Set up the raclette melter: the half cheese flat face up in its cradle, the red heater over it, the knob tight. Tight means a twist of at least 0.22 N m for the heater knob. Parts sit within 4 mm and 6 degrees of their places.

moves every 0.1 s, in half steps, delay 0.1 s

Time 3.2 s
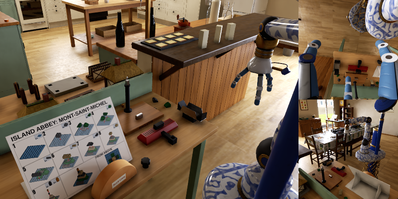C530 R604610458500600500405500468142t500418647i571541647m429541647e607542378

hold
R500494500
R500482500e500482500
R500464500e500464500
R500452500e500454500
R500448500e500456500
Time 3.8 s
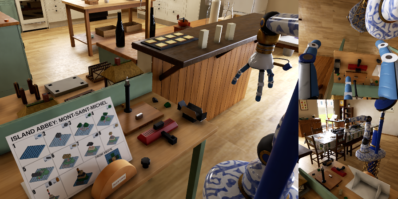C530 R604605458500600500405500468142t500418647i571541647m429541647e607538378

R500450500e500458500
R500458500e500458500
R500460500e500458500
R500468500e499458502
R500482500e499470502
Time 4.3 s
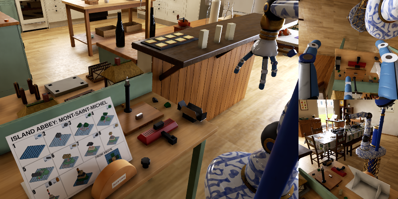C530 R604592458500600500405500468142t500418647i571541647m429541647e607527378

hold
hold
hold
hold
hold
B503500500
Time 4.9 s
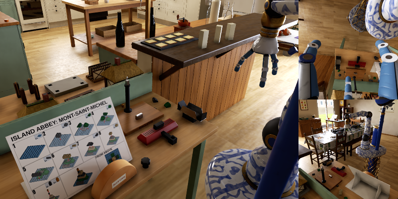C530 R604591458500600500405500468142t500418647i571541647m429541647e607523378

B509499500
B517498500
B525498500
B532497500
B537496500
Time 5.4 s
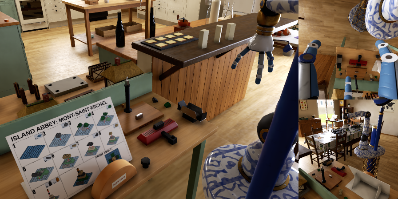C530 R602591466500600500405500468142t500418647i571541647m429541647e606523384

B542496500
B545496500
B547496501
B546496501
B545496500
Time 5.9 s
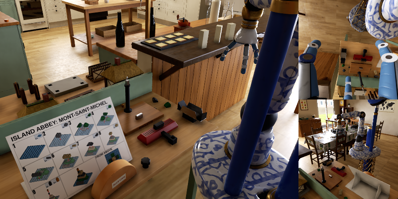C530 R596591489500600500405500467142t500418647i571541647m429541647e600523406

B542496500
B539496500
B534497500
B528498500
B520498500
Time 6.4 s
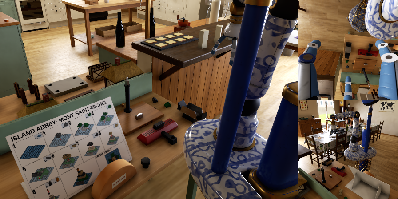C530 R591591509500600500405500467142t500418647i571541647m429541647e595523427

B512499500
hold
hold
hold
hold
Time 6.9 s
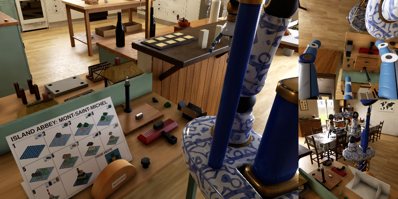C530 R590591513500600500405500467142t500418647i571541647m429541647e593523433

hold
hold
hold
R499504502
R488528508500498500500t500506500i495497500m505497500
R477556514500494500500t500512500i490494500m510494500
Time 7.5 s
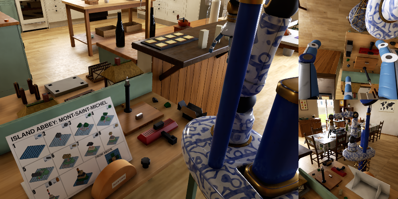C530 R590592513500600500405500467142t500418647i571541647m429541647e593523433

R467580523500490500500i490494500m510494500
R461594527500486500500t500502501i498499501m502499501
R456600527500484500500t500508502i488493503m512493503
R456600527502484501500t500499499i498499499m502499499
R459600526502484501500t500501499i499500499m501500499
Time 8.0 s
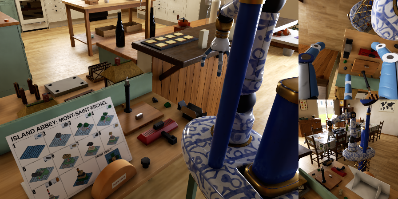C530 R581613519500600499409500458126t500429648i561535648m439535648e586522444

R459600526502484501500t500498499
R456602527502484501500t500511501i489493501m511493501
R459602526502484501500t500502499i500500499m500500499
R460602524502484501500t500506500i493496500m507496500
R461602525502484501500t500495499i507504499m494504499
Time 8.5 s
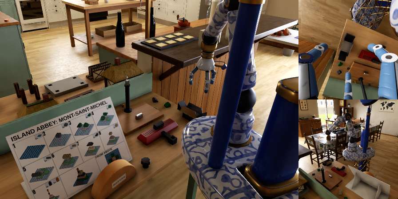C530 R570639526500600499416500445108t500436648i553530648m447530648e572526464

R464602524502486501500i505503499m495503499
R467602521501486503500e460550576
R474590515501488503500
R483570510502492501500
R491540505
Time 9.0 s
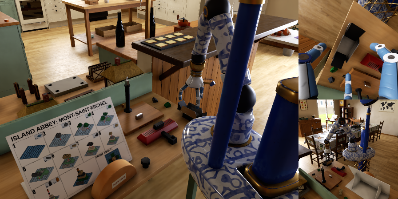C530 R562666532500600499424500435121t500432647i559534647m441534647e560538484

R497512501
hold
hold
R501518498t500505500i498499500m502498500
R502536496501498498500t500510500i493496500m507496500
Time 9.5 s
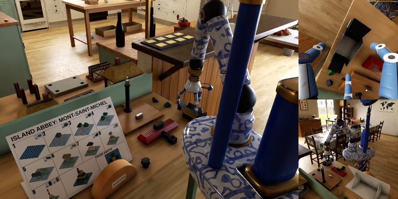C530 R561671533500600500425500434121t500432647i559534647m441534647e559541487

R502542496t500513500i490494500m510494500
R501536498t500509500i490494500m511494500
R501522498t500505500i490494500m511494500
Rt500503500i489494500m511494500
Rt500503500i489494500m511494500
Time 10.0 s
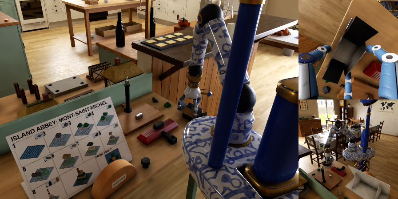C530 R561680532501600500426501433095t500445647i548528647m453527647e558546493

Rt500506500i490494500m510494500
Rt500508500i490494500m502498500
Rt500509500i490493500m497501500
Rt500503500i490493500
Ri498497499m505497499
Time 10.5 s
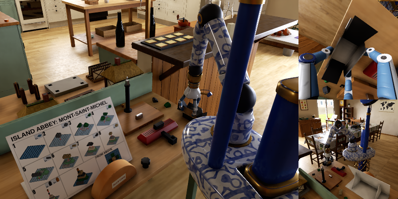C530 R561680532501600500426501433074t500451647i535522647m462523647e559546493

Rt500507499i495494498m512493498
Rt500512498i491491496m517490497
Rt500513498i489490496m512491498
Rt500516497i488489496m508490498
Rt500515498i491488497m504490499
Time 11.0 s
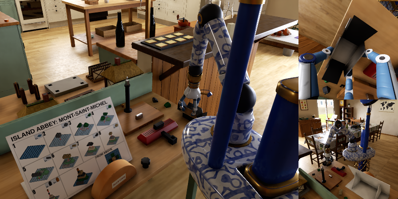C530 R561680532501600500426501433065t500452647i530521646m470521646e559546493

Rt500514498i494488497
Ri495487497m503489498
hold
R499496502i496487498m503489498
R499476502
R497454501500502500500i497487498m502489499
R482440497500510500500
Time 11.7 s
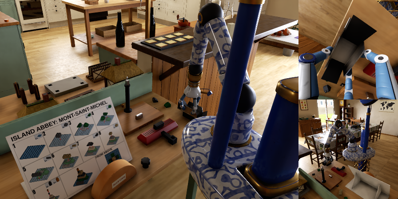C530 R561677532501600500426501433063t500451647i528519646m470520646e559545492

R460434497500522500500i498487497m501490498
R432440496500540500500e457482448
R412452494500556500500
R401464494500562500500
R399470493500564500500
